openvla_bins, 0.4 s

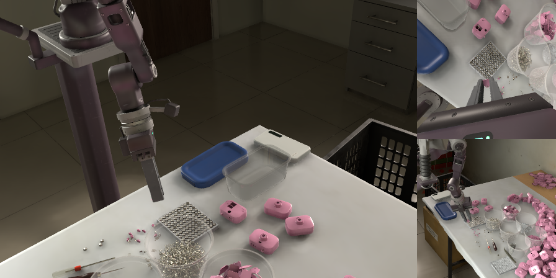R -110 116 1000, 23 94 26, 10 24 -96, 17. Camera 710, -6 -83 -56

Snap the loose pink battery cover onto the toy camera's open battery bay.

158 129 120 138 181 140 27
